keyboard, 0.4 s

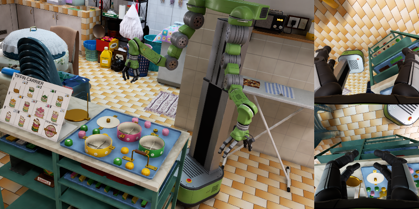R -106 752 1807, -7 100 -3, 88 5 -48, 35, tips 18 -26 147, 18 25 146, -18 25 146, -18 -26 146. L 510 842 1186, 0 100 0, -89 0 -45, 126, tips 18 88 138, 18 -88 138, -18 -88 138, -18 88 138. Base. Camera 1761, 5 46 89, 99 -11 0

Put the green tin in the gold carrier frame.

B 9 -23 2.2
